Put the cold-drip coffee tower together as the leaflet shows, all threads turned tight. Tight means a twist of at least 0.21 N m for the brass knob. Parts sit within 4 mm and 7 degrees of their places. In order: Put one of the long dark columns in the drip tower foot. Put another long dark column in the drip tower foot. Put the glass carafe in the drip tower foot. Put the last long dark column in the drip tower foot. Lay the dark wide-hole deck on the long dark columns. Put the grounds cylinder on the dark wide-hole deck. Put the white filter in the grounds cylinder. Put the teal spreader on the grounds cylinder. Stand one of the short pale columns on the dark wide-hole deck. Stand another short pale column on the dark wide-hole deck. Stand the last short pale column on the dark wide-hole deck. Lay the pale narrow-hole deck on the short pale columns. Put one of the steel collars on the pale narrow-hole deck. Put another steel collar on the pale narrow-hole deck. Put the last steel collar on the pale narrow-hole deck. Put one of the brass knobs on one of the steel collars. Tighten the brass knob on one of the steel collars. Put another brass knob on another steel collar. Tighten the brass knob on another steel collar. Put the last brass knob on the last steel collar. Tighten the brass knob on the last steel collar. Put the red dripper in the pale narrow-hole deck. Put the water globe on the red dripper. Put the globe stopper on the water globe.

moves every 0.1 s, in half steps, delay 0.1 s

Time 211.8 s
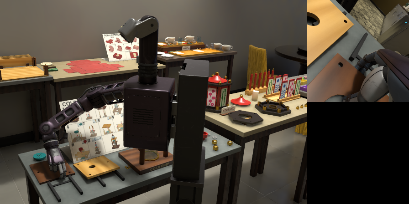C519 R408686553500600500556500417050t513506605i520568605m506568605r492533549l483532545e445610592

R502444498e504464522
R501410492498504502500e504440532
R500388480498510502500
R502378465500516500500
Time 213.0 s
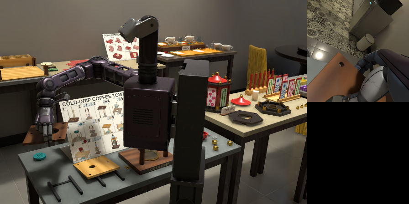C519 R408626525500600500510500400050t513506605i520568605m506568605r492533549l483532545e445573598

R502404412500544500500e490414457
R502408410500546500500e493412448
R502414410500546500500e499404437
R502430418500540500500e502412435
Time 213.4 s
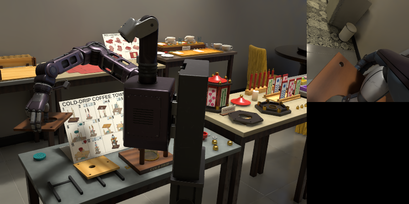C519 R408607507500600500479500402050t513506605i520568605m506568605r492533549l483532545e443555587

R501448427498536500500e507424436
R501476447498528500500
R502498465500518500500
R501506484500508500500
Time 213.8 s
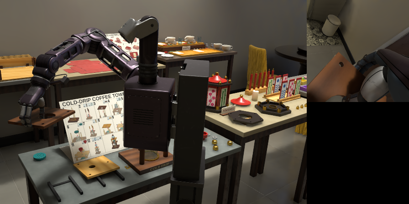C519 R408601496500600499460499409050t513506605i520568605m506568605r492533549l483532545e444543576

R501504494
hold
hold
B498498498
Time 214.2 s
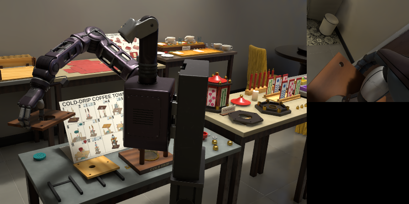C519 R408602495500600499459499409050t513506605i520568605m506568605r492533549l483532545e444543575

B494492491
B487483480
B479473468
B471465458
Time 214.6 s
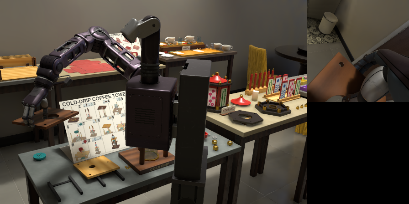C519 R412602504500600499454500411050t513506605i520568605m506568605r492533549l483532545e453543584

B465458450
B460453444
B457449439
R502498498502502500500 B454447435
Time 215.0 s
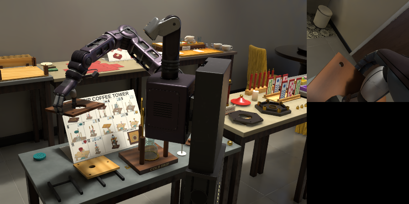C519 R433602536500600499441499419050t513506605i520568605m506568605r492533549l483532545e485543608

B454447435
B455447436
B457450439
R497500496 B460453444
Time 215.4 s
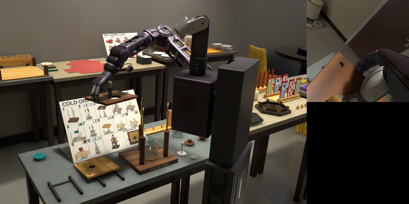C519 R459602564500600500428499430050t513506605i520568605m506568605r492533549l483532545e516542624

B466459451
B473466460
B479474469
B486483480
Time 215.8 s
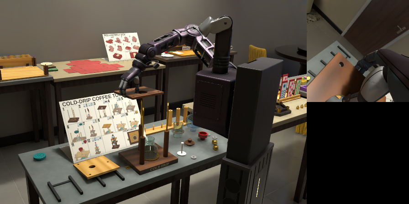C519 R485602585499600500419499441050t513506605i520568605m506568605r492533549l483532545e555543638

B494492490
hold
hold
hold
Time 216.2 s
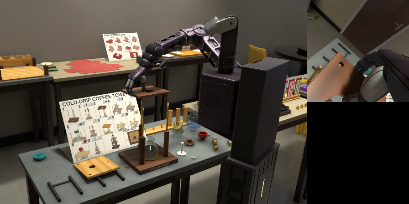C519 R488602587500600500418500443050t513506605i520568605m506568605r492533549l483532545e559543639

hold
hold
hold
hold
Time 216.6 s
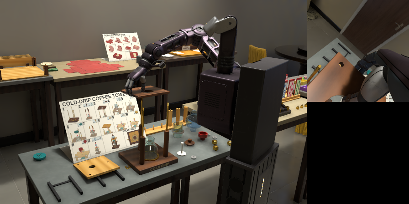C519 R488602588500600500418499443050t513506605i520568605m506568605r492533549l483532545e560543639

R500478498
R502464498
R504484501
R507518503
